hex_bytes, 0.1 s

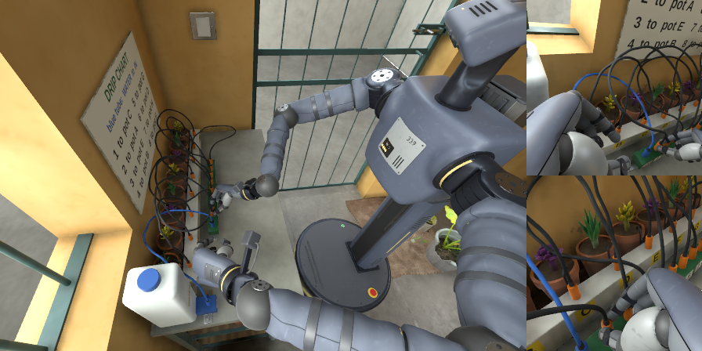R -131 693 440, -51 75 -42, -65 -2 76, 1, tips 16 35 124, 16 57 126, 7 45 62, -10 43 56, -22 41 51. L -83 549 257, 3 65 76, 100 0 -4, 8, tips 15 -30 124, 15 -63 125, 6 -43 74, -10 -40 66, -22 -39 60. Base. Camera 751, 4 75 66, 100 -6 0

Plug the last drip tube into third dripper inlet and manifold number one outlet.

8007FE806800800800FFF800800800800800800800800800800800800800800800800800800800800800EA3800800800800800800800800800800800800800800800800800800
